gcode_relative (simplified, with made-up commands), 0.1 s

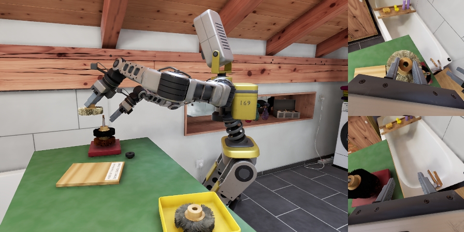R 618 14 118, 69 29 -67, 39 -92 0, 62. L 587 283 241, 72 -5 -70, -7 -100 0, 33. Base. Camera 117 1124 374, 14 -97 -20, -99 -14 0

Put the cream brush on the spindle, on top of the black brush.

T2 G91 G1 X-0.1 Y-7.2 Z0.1 A0.0 B0.0 C0.0 S23.4
